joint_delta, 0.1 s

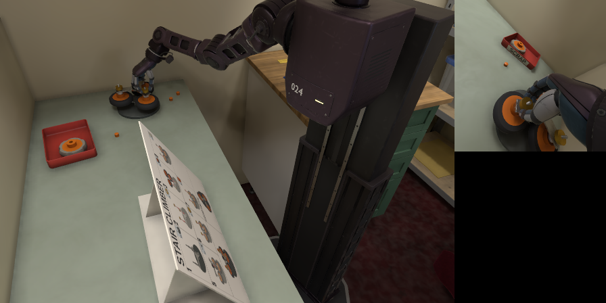R joints -12 50 69 46 60 -74 -66, 197 -681 106, 0 1 -100, 97 -22 -1, 21, tips 13 22 105, 20 56 106, 5 55 105, -8 34 55, -18 33 50. Torso joints 798. Base. Camera 629 371 746, -47 -60 -65, -80 61 2

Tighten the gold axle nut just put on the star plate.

R494493502517498502517483t501521493i499491497m500493497r499500498l501500498
